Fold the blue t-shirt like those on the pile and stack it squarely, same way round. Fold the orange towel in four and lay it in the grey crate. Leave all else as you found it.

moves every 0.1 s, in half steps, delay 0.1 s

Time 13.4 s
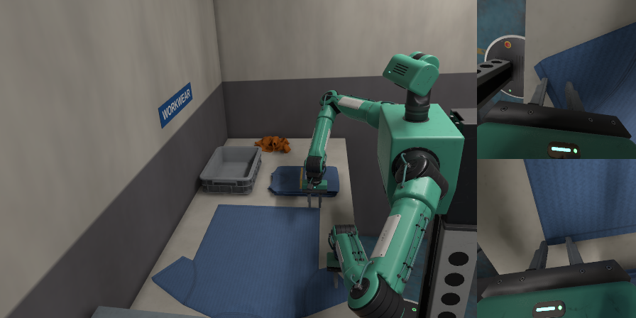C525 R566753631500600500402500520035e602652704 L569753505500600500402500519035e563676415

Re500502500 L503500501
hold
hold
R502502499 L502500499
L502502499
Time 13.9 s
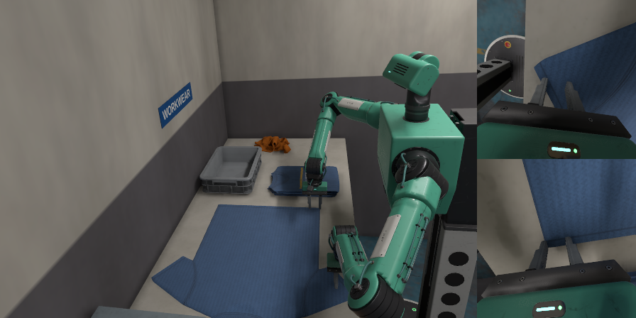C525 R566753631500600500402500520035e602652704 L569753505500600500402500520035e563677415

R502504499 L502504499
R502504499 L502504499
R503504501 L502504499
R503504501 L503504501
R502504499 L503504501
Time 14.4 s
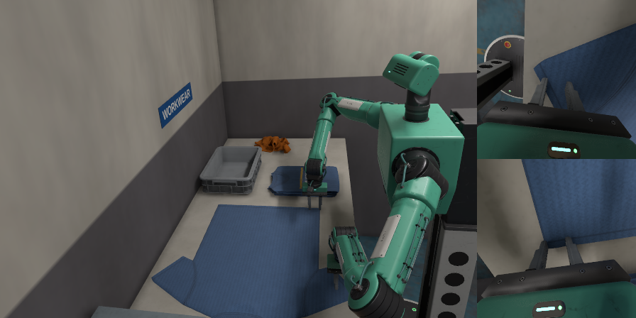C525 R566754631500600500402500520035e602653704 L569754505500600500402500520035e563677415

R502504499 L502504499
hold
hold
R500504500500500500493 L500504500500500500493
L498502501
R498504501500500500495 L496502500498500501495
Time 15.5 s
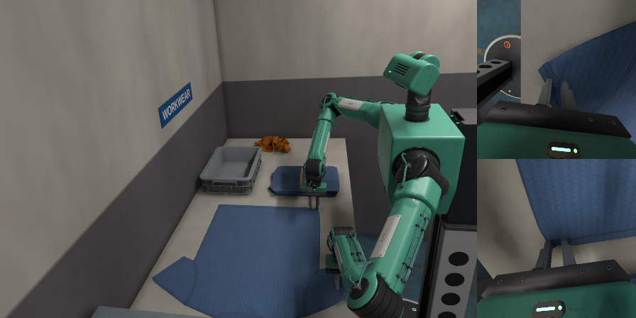C525 R564755631500600500402500520013e601653703 L567755506500600500402500520014e563677415

R499504503500500500497 L496502500500500500495
R496504501 L494504500
R496504501500500500496 L494504500498500501497
R496504501 L494502500
R497504503499500498495 L496502500
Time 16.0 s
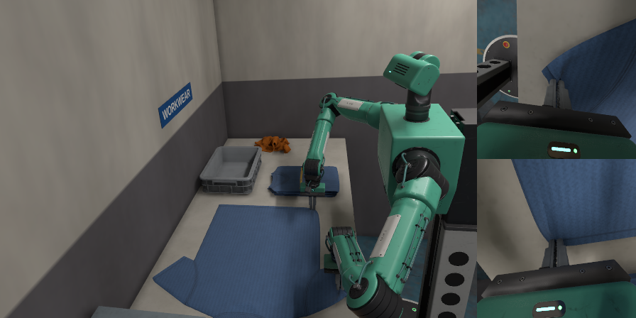C525 R563755631499600500402499520003e601653703 L566755506500600500402500520004e562677416

R495504504 L496504500
L496504501
hold
R500504500
hold
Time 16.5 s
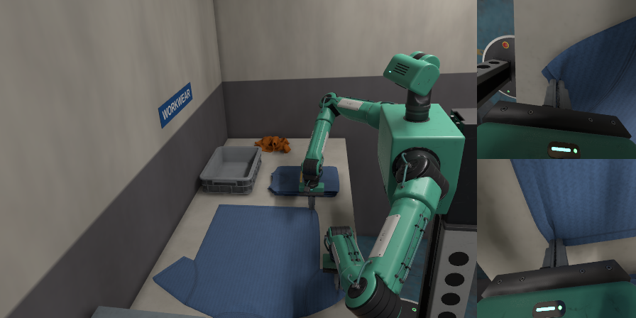C525 R562754632500600500402500520001e601653703 L565755506500600500402500520004e562677416

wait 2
R494494502501500497500 L482482503501498497500
R488486503500500496500 L465462505500498494500
R484482504500500494500 L460452507500500494500
R486480503497500493500 L462452508500500494500
R488480503497500493500 L464452508497500493500
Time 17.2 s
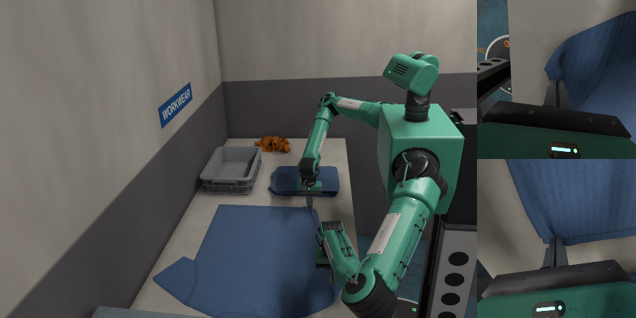C525 R559752632504600500402504520001e599650703 L558747507504600499402504520004e559673417

R490480502500500494500 L464454508497500493500
R488480503500500494500 L462456508499500492500
R486480503497500493500 L464456508499500492500
R488482503497500493500 L464456508500500494500
R488482503499500492500 L464456508500500494500
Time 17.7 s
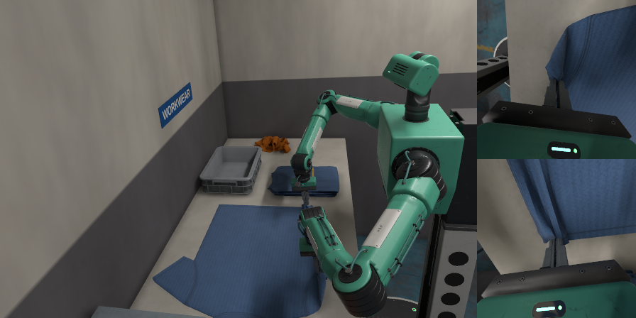C525 R556747633512599497403512520001e598648702 L548735510512599498403512520004e553668419

R488482503500500494500 L464458508499500492500
R488482503500500494500 L462460506497500493500
R488484503499500492500 L462460508498500494500
R488484503497500493500 L464462508500500494500
R488484503497500493500 L464466508499500492500e477482518
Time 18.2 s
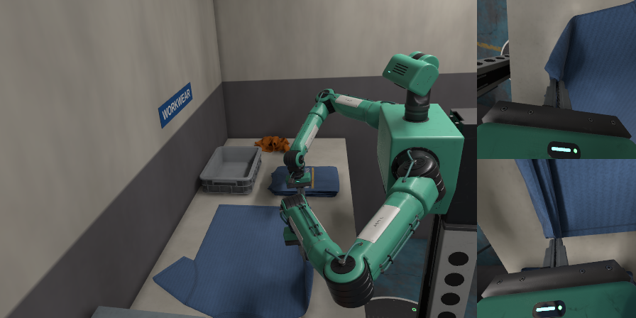C525 R552742634519598496404519520001e595646701 L537724512518598496404519519004e548664423

R487486501500500494500 L464468508499500492500
R487488501500500494500e480492488 L462470508498500494500
R488488503499500492500 L464476506498500494500
R488490503499500492500 L464484506499500492500
R488494503497498493500 L464490506499500492500
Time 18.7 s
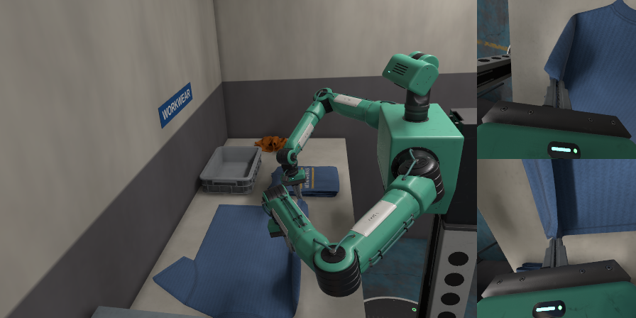C525 R548739635525597495405526519001e592645698 L526716514525597495405526519004e543661429

R489498504498500494500 L464496508498500494500
R488500503500500494500 L464502508498500494500
R488504503499500492500 L464510508500500494500
R490504502499500492500 L466516507500500494500
R494502502 L480510504499500496500
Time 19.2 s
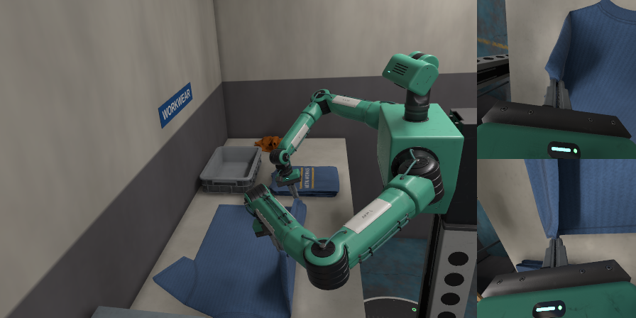C525 R544739635532594494407533519001e588646696 L516717516532595494407533519004e538663435

hold
hold
hold
hold
L500500500
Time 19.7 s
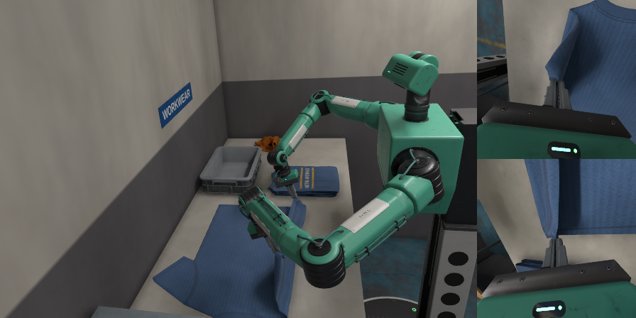C525 R544739635533594494408534518001e588646696 L514718516533594493408534519004e537663436

L500500500
L499500498
hold
hold
hold
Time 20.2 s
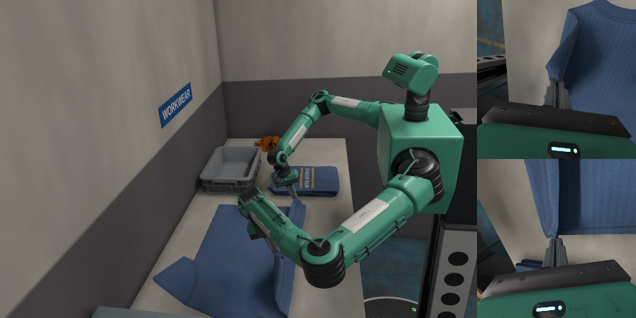C525 R543739636533594494408534518001e588646696 L513718516533594493408534519004e537663436

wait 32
R496504500499500496500 L486510503499500496500
R490508502498500494500 L470524505500500494500
R486510503499500492500 L462532506499500492500
R486510503499500492500 L462532508499500492500
R488512503500500494500 L464532508500500494500
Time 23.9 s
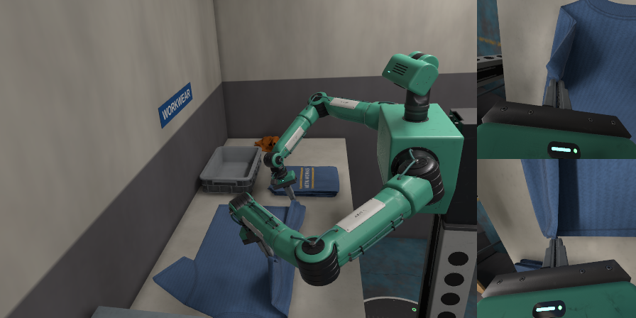C525 R540742636538592493410539518001e585648693 L505725518539592492410539518004e534666443

R490512502498500494500 L466534507498500494500
R490512502497500493500 L464536506498500494500
R488512503499500492500 L462538506498500494500
R486514503500500494500 L464538506500500494500
R488514503500500494500 L464538508500500494500e481512550
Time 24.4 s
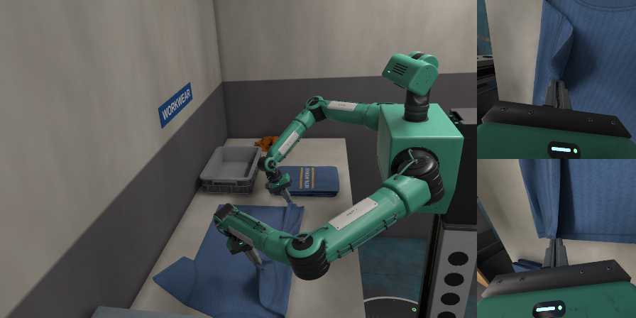C525 R537746637544589491413545518001e580652690 L495735520545589491413546518004e530671453

R490514502499500492500 L464538508498500494500
R488512503499500492500 L464538508498500494500
R486514503498500494500 L464540508498500494500
R488514503498500494500 L464542506500500494500
R490514502499500492500 L464540506500500494500
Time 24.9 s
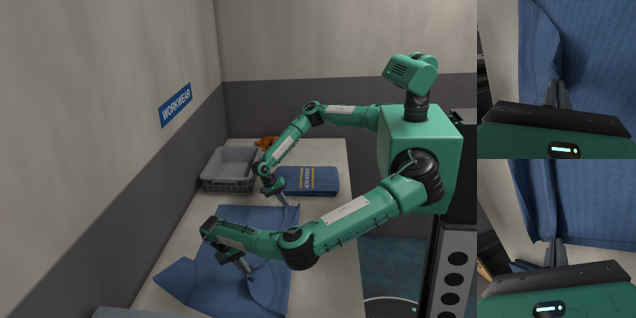C525 R533750638551585490416552517001e576656685 L483748522552585490417553517004e526676469

R490512502500500494500 L466538507498500494500
R494508500499500496500 L481522505
hold
hold
L503498497
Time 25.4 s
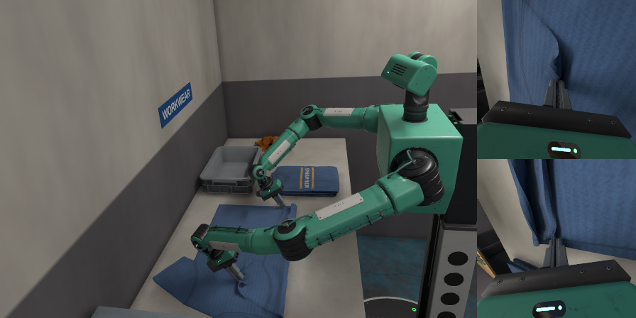C525 R531752638553584489418554516001e574659683 L480752523553584489418554516004e525678479

hold
hold
hold
L504496500
hold
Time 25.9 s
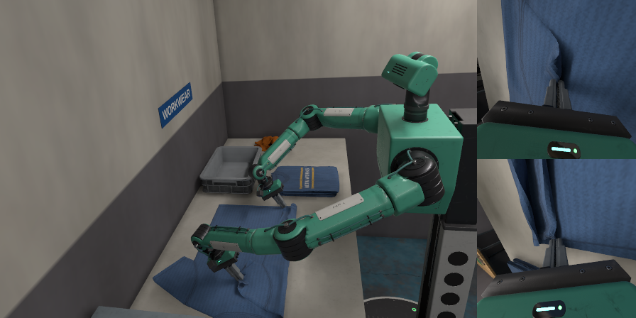C525 R531752638553584489418554516001e574659683 L479752523553584489418554516004e525678479

hold
L504498499
hold
R498498501
R491498504
R483498507e482500481
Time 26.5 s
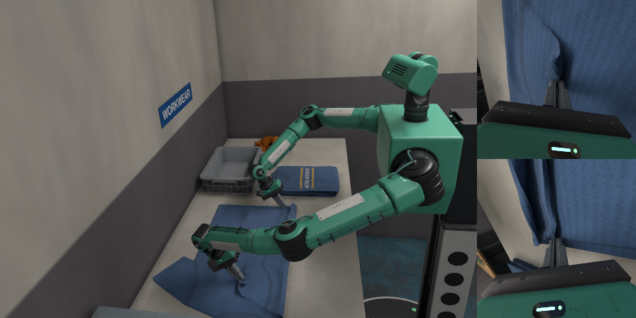C525 R529752638553584489418554516001e573659682 L480752523553584489418554516004e525678479

R481498507e485500482
R483496505
R484498504
R483498505
R483498507
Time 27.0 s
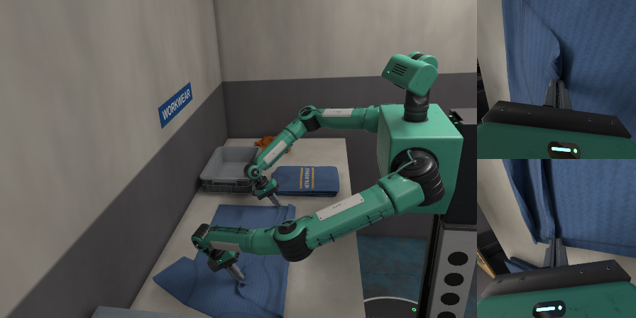C525 R524752640553584489418554516001e571659679 L480752523553584489418554516004e525678479

R483498507
R483498505
R486498503
hold
hold
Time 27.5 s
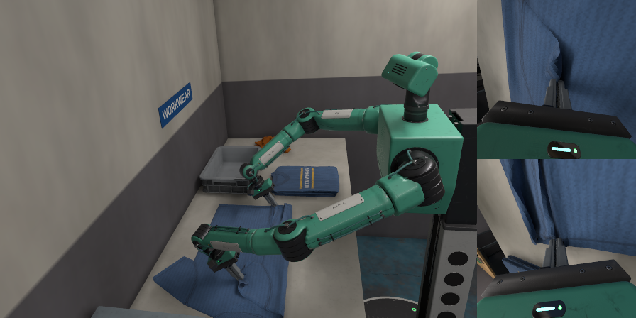C525 R520752641553584489418554516001e569660676 L480752523553584489418554516004e525678479

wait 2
L502498499
R503496501
hold
R504496499
hold
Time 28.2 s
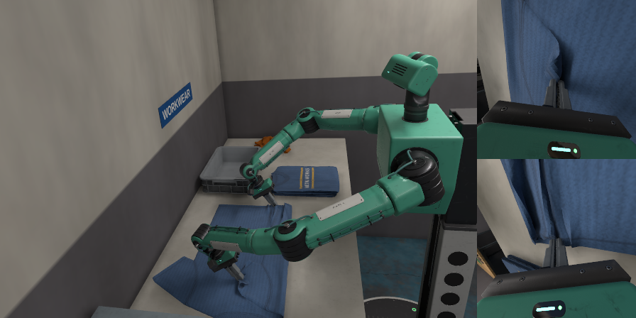C525 R521752641553584489418554516001e569660677 L480752523553584489418554516004e525678479

R502498499
R503496501
R508484499501500504500
R516472498502500506500
R522464496503500507500
R524462495502500510500
